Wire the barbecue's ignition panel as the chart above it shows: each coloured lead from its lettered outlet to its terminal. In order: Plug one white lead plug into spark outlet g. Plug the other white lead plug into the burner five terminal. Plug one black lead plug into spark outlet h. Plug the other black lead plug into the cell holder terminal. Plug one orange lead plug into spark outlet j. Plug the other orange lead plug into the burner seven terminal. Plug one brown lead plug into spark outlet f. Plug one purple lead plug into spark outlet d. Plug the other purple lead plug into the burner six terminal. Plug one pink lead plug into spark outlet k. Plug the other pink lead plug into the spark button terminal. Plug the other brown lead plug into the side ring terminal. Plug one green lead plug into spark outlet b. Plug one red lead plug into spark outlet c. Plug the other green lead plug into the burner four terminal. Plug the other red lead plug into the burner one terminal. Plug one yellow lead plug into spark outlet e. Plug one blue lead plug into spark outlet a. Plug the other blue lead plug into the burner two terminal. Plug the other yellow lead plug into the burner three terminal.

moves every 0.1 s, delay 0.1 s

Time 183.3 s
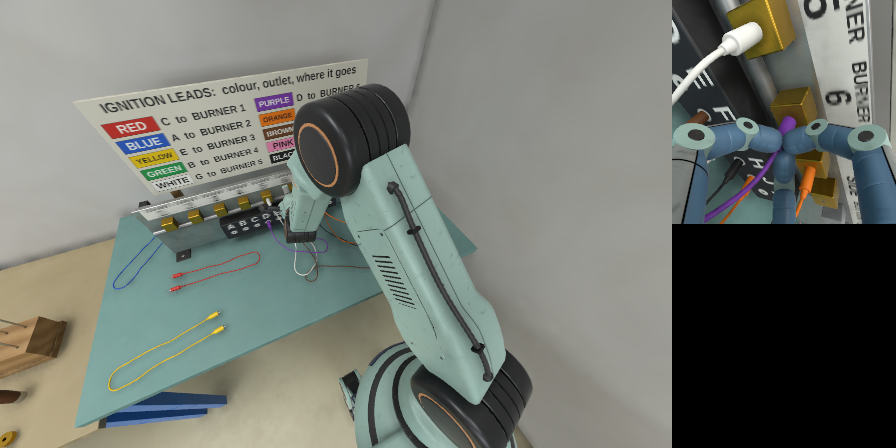C551 R459642389474542587561438549004t500489632i507504632m490506632e503537307

Rt500506498i495497497m508495496
R497499510t500507497i494497496m508495495
hold
Rt500508497i493496495m510494494
hold
R498500507t500507497i494496495m509495495
R500500503t500501499i500500498m504498497
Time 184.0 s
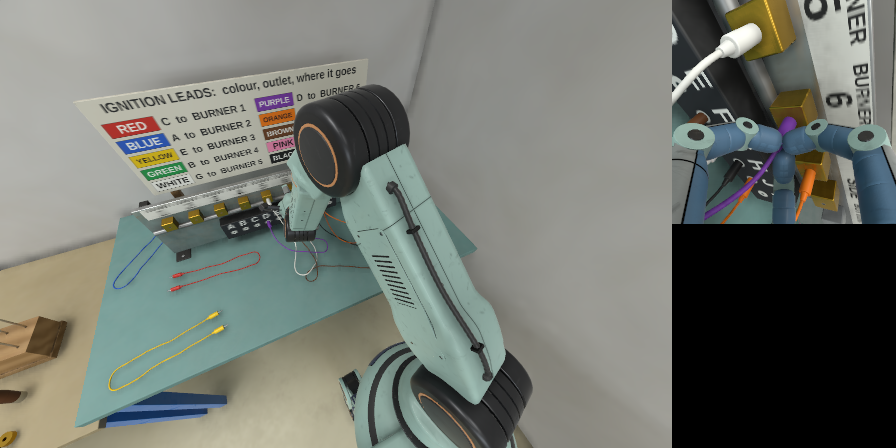C551 R459642389474542587561438549004t500489632i507504632m490506632e503537307

R501500501t500494500i507504500m496502499
R501500500t500492501i510506502m494504501
R501498497t500491501m493504501
R501496494t500496500
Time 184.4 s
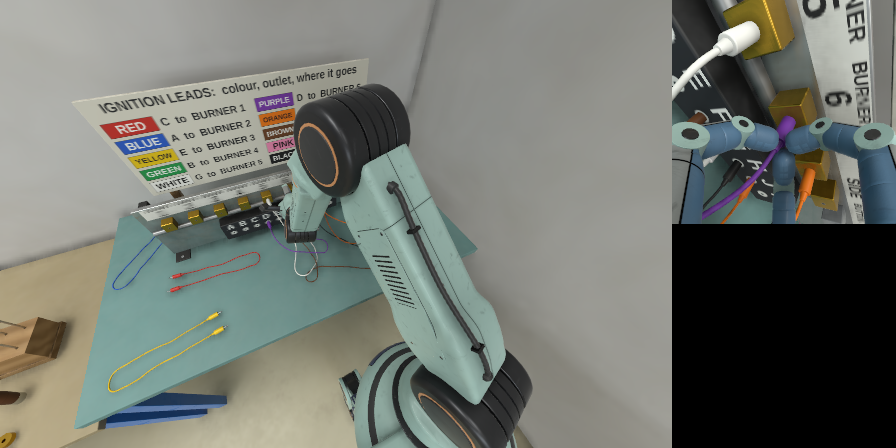C551 R460642388474542587562438548016t500483632i513507632m486508632e503537306

R502493491t500497500i504502500m497502500
R504489486
R506483482i502501500
R509480479
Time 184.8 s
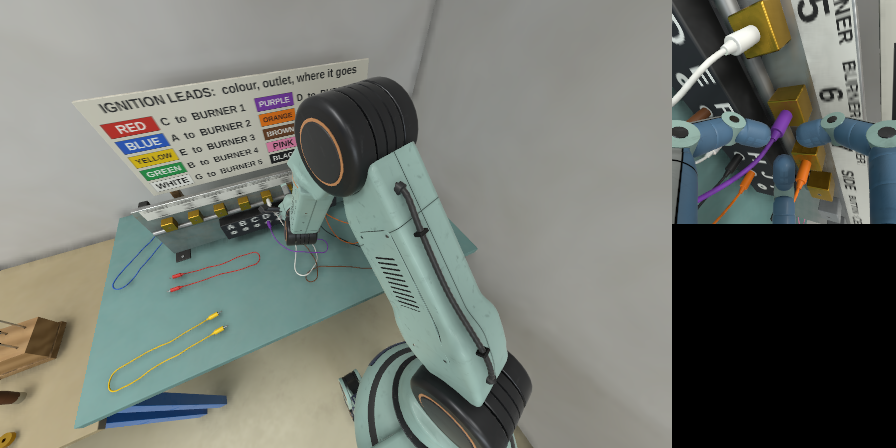C551 R461638383474542587561438548025t500479633i518510632m482510632e505532301

R509479478
R509481479
R507487484
R503494493
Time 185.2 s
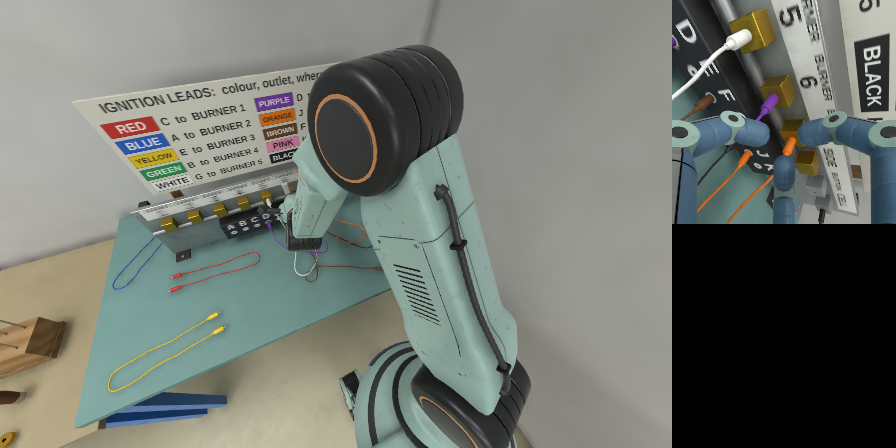C551 R465629374474542587562438548026t500479633i518510633m482511632e510524294

hold
hold
hold
Rt500503502i499500502m500500502
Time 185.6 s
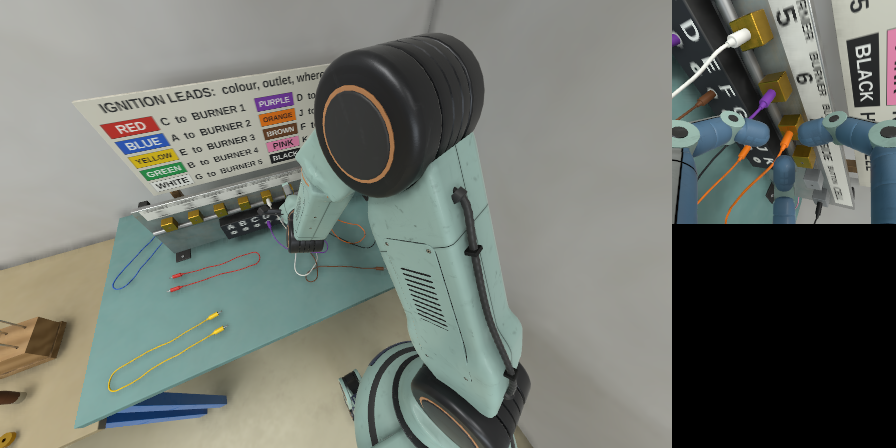C551 R465628373474542587561438548026t500479633i518510633m482511632e511524293

Rt500516506i502503511m500499510
Rt500533506i496501518m499500519
Rt500545498i494501518m504497518
Rt500538491m505497512
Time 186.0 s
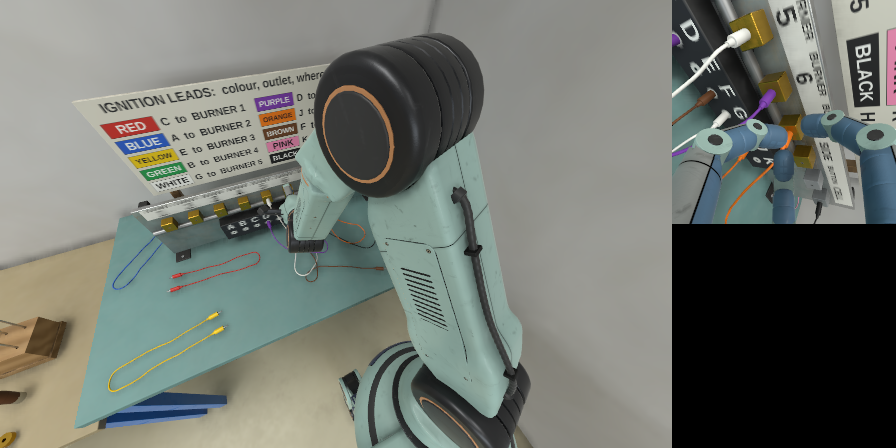C551 R465628373474542587561438548021t500510641i518513651m479511651e511524293

Rt500522491i494499504
Rt500510494i496498500
Rt500502499i497498499m503498499
Rt500495503i496496492m505497492
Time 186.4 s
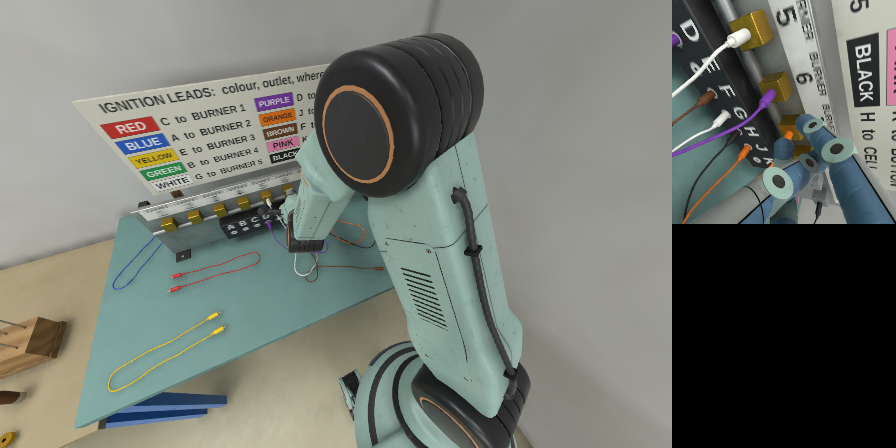C551 R465628373474542587561438548028t500532631i512512654m485508655e511524293

Rt500481511i498496476m504498477
Rt500471515i502497461m499501461
Rt500479510i509502463m492505462
Rt500483508i504503477
